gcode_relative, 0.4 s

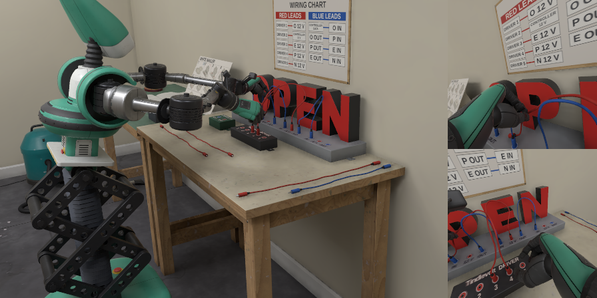R 617 -178 123, 46 53 -71, 75 -66 0, 11, tips 15 28 124, 15 66 125, 7 43 74, -10 40 66, -22 40 59. L 786 -9 160, 71 -6 -70, -57 -63 -53, 0, tips 15 -40 126, 17 -54 126, 7 -45 62, -11 -43 56, -22 -42 51. Base. Camera -256 -1699 578, 41 86 -31, 89 -45 -6

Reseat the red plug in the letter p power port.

T1 G91 G1 X0.0 Y0.0 Z0.0 A0.0 B0.0 C0.0 S11.7
T2 G91 G1 X-3.8 Y5.4 Z24.6 A-11.5 B2.8 C9.8 S0.0
